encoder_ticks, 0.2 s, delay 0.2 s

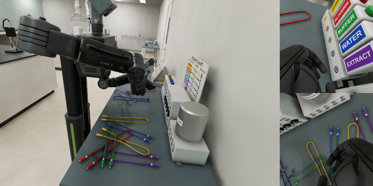R joints 26 110 -34 129 138 -57 73, 328 -254 364, -24 92 -32, 43 -19 -88, 11, tips 14 23 91, 15 56 92, 5 37 62, -8 34 55, -18 33 50. L joints -13 1 1 128 -19 -69 121, 463 256 157, 84 -27 -47, -3 -88 47, 11, tips 15 -23 91, 15 -56 92, 5 -37 62, -8 -34 56, -17 -32 50. Torso joints 876. Base. Camera 353 -918 628, -2 91 -41, 99 6 9
2341,3297,1667,3514,3621,1400,2883,11,14,23,91,15,56,92,5,37,62,-8,34,55,-18,33,50,1895,2055,2054,3504,1837,1260,3424,11,15,-23,91,15,-56,92,5,-37,62,-8,-34,56,-17,-32,50,876,0,0,2048

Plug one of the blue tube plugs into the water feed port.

2340,3296,1666,3514,3620,1401,2883,11,15,23,90,15,55,92,5,37,62,-9,34,55,-18,33,51,1823,2065,2095,3474,1681,1154,3199,11,14,-23,90,14,-56,91,5,-37,62,-8,-34,56,-17,-32,51,877,0,0,2048
